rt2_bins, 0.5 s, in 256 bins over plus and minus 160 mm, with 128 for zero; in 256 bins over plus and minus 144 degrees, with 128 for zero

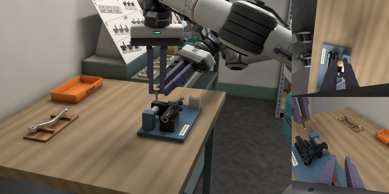R 495 -113 79, 69 42 -60, 52 -85 1, 26. L 507 47 136, 0 0 -100, 100 7 0, 16. Base. Camera 451 969 455, 8 -93 -35, -100 -9 0

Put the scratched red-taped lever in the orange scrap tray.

0 113 134 119 128 128 127 203 128 128 128 128 128 128 238 128 128 128
